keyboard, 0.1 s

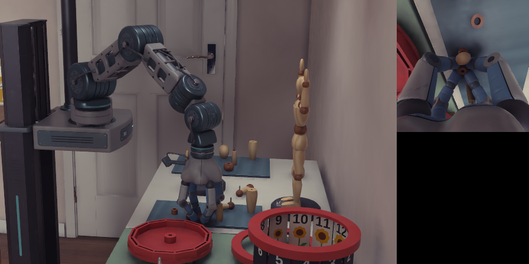R 16 605 1457, 0 100 0, 89 0 45, 18, tips 0 -19 157, 19 0 157, 0 18 157, -18 0 157. Base. Camera 631, 0 25 97, 100 -1 0

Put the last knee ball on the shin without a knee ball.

> r8 x15
